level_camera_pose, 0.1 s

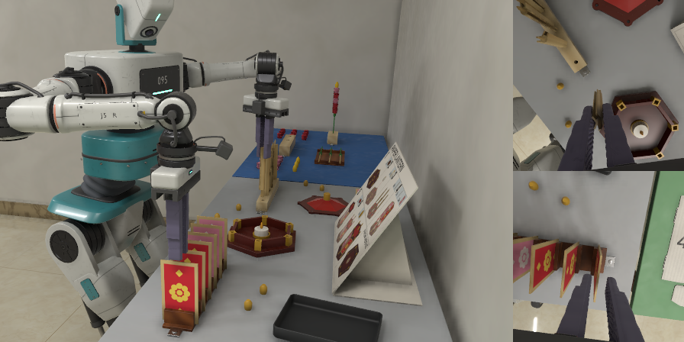R -132 397 820, 0 100 -1, -18 -1 -98, 20. L 32 351 1379, 0 100 1, 81 1 -59, 13. Base. Camera 559, 1 28 96, 100 -3 0
R467599455500600499482499402020 L508588595500600501581501441013 B500500500

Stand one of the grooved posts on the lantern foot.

R467599455500600500482500402020 L508587581500600500565500424000
